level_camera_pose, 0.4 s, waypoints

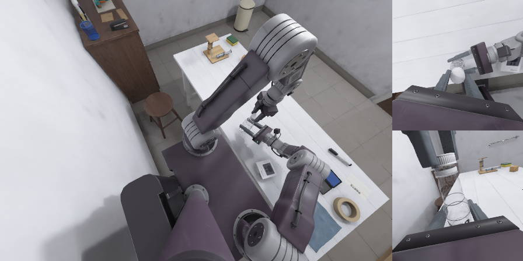R 308 750 339, -63 26 73, 75 0 66, 59. L 319 630 326, -1 100 0, 10 0 -100, 40. Camera 826, 0 93 36, 100 0 0
R577687335437526573575500566059 L580657332499600500510500400040

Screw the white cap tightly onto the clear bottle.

R577687335437526573575500566049 L580657332499600499510499400053
